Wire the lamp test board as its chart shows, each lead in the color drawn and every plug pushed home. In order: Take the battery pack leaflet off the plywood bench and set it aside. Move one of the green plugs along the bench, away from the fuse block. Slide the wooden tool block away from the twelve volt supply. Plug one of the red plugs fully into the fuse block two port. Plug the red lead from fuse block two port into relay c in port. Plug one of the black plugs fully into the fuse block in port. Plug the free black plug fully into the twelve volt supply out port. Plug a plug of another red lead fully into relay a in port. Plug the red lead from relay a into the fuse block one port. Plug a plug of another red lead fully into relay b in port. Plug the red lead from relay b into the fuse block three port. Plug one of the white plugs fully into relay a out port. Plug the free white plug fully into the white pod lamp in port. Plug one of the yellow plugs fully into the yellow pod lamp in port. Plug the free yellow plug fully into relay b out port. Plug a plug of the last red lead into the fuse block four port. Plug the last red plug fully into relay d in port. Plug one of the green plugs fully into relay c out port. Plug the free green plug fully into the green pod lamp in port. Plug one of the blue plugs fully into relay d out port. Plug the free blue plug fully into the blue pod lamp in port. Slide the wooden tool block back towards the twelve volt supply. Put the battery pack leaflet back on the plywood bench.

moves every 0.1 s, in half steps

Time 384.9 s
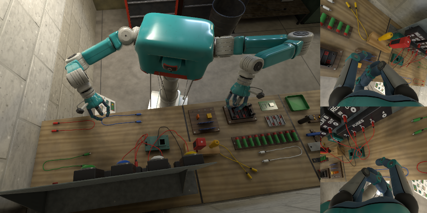C566 R434690320534580450455560566000t500522580i515500623m500493598r485500623e387687399 L591682327487580441483440422000t500478580i515500623m500508598r485500623e662643392

hold
B499500498
B497500491
B495500481
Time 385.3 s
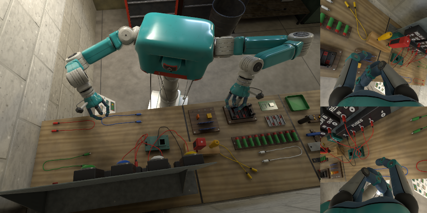C566 R432690321533580450457560567000t500522580i515500623m500492598r485500623e387687401 L589682327486580442481440422000t500478580i515500623m500508598r485500623e662643391

B492500471
R499496504 B489499462
L499498501 B486498454
R499498501 B484497445
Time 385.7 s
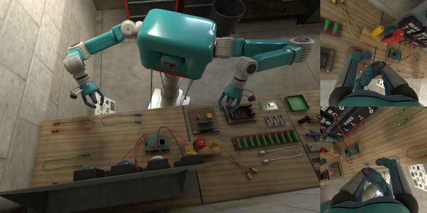C566 R424690335528580447463560571000t500522580i515500623m500493598r485500623e387687419 L581682326480580443474440425000t500478580i515500623m500508598r485500623e659643382

L499498499 B482496435
B481495426
R500498503 B479494417
L497498500 B478493407
